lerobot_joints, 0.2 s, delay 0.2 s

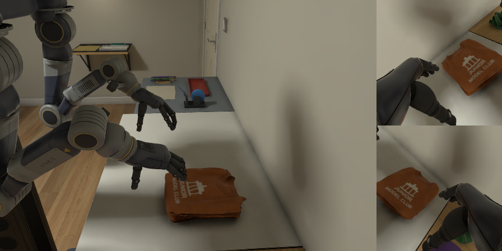R joints 0 -7 14 130 25 -85 -19, 379 -187 223, 9 14 -99, 96 24 12, 96, tips 15 -12 123, 21 102 125, 4 106 125, -12 107 122, -27 101 104. L joints 3 -8 -22 131 -1 -79 7, 375 81 223, 9 -14 -99, -97 21 -12, 96, tips 15 12 123, 21 -105 124, 4 -107 125, -13 -107 122, -28 -103 103. Torso joints 686. Base. Camera 397 -733 661, 10 88 -47, 99 -11 0
{"right_j1.pos": 0.3, "right_j2.pos": -7.5, "right_j3.pos": 13.5, "right_j4.pos": 130.3, "right_j5.pos": 25.0, "right_j6.pos": -84.6, "right_j7.pos": -18.7, "right_grip.pos": 100, "right_thumb_x.pos": 14.7, "right_thumb_y.pos": -12.5, "right_thumb_z.pos": 122.9, "right_index_x.pos": 21.4, "right_index_y.pos": 102.5, "right_index_z.pos": 125.3, "right_middle_x.pos": 4.0, "right_middle_y.pos": 106.4, "right_middle_z.pos": 125.2, "right_ring_x.pos": -12.4, "right_ring_y.pos": 107.1, "right_ring_z.pos": 121.6, "right_little_x.pos": -27.3, "right_little_y.pos": 101.0, "right_little_z.pos": 104.0, "left_j1.pos": 3.5, "left_j2.pos": -8.2, "left_j3.pos": -22.0, "left_j4.pos": 130.5, "left_j5.pos": -1.3, "left_j6.pos": -78.7, "left_j7.pos": 6.7, "left_grip.pos": 100, "left_thumb_x.pos": 14.8, "left_thumb_y.pos": 12.0, "left_thumb_z.pos": 123.1, "left_index_x.pos": 21.1, "left_index_y.pos": -105.4, "left_index_z.pos": 124.3, "left_middle_x.pos": 3.7, "left_middle_y.pos": -106.6, "left_middle_z.pos": 125.4, "left_ring_x.pos": -12.7, "left_ring_y.pos": -106.7, "left_ring_z.pos": 122.0, "left_little_x.pos": -27.5, "left_little_y.pos": -103.0, "left_little_z.pos": 103.0, "t1.pos": 686.4, "forward.pos": 0.0, "left.pos": 0.0, "turn_left.pos": 0.0}

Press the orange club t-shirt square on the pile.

{"right_j1.pos": 0.4, "right_j2.pos": -7.3, "right_j3.pos": 13.6, "right_j4.pos": 130.3, "right_j5.pos": 25.2, "right_j6.pos": -84.9, "right_j7.pos": -18.9, "right_grip.pos": 100, "right_thumb_x.pos": 14.8, "right_thumb_y.pos": -12.7, "right_thumb_z.pos": 123.1, "right_index_x.pos": 21.5, "right_index_y.pos": 105.5, "right_index_z.pos": 124.1, "right_middle_x.pos": 4.1, "right_middle_y.pos": 106.6, "right_middle_z.pos": 125.2, "right_ring_x.pos": -12.4, "right_ring_y.pos": 107.1, "right_ring_z.pos": 121.6, "right_little_x.pos": -28.0, "right_little_y.pos": 104.2, "right_little_z.pos": 101.9, "left_j1.pos": 3.5, "left_j2.pos": -8.1, "left_j3.pos": -22.0, "left_j4.pos": 130.5, "left_j5.pos": -1.2, "left_j6.pos": -78.8, "left_j7.pos": 6.6, "left_grip.pos": 100, "left_thumb_x.pos": 14.8, "left_thumb_y.pos": 12.0, "left_thumb_z.pos": 123.3, "left_index_x.pos": 21.1, "left_index_y.pos": -105.1, "left_index_z.pos": 124.2, "left_middle_x.pos": 3.8, "left_middle_y.pos": -106.8, "left_middle_z.pos": 125.4, "left_ring_x.pos": -12.7, "left_ring_y.pos": -106.6, "left_ring_z.pos": 122.1, "left_little_x.pos": -27.8, "left_little_y.pos": -104.8, "left_little_z.pos": 102.4, "t1.pos": 686.4, "forward.pos": 0.0, "left.pos": 0.0, "turn_left.pos": 0.0}
